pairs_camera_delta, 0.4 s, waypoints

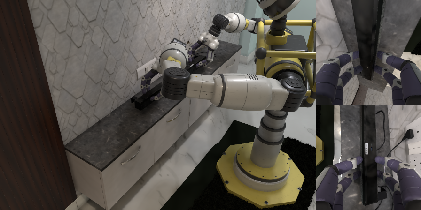R 282 -317 2201, -46 78 42, -75 -59 29, 41, tips 30 -31 234, 29 35 232, -29 38 234, -29 -39 234. L -42 -71 1862, -45 79 42, 75 59 -30, 50, tips 30 40 234, 29 -36 235, -29 -34 231, -29 33 234. Camera 1119, 0 -81 -58

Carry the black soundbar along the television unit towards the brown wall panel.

R: position x=-97 y=+53 z=-93 rotation rx=+0.6 ry=-0.2 rz=-1.3 grip=-15 thumb thumb_x=+0 thumb_y=+32 thumb_z=-14 index index_x=+0 index_y=-40 index_z=-14 middle middle_x=+0 middle_y=-52 middle_z=-24 ring ring_x=+0 ring_y=+50 ring_z=-22 | L: position x=-89 y=+55 z=-98 rotation rx=+1.8 ry=+0.0 rz=-1.4 grip=-15 thumb thumb_x=+0 thumb_y=-35 thumb_z=-13 index index_x=+0 index_y=+52 index_z=-25 middle middle_x=+0 middle_y=+40 middle_z=-15 ring ring_x=+0 ring_y=-47 ring_z=-22
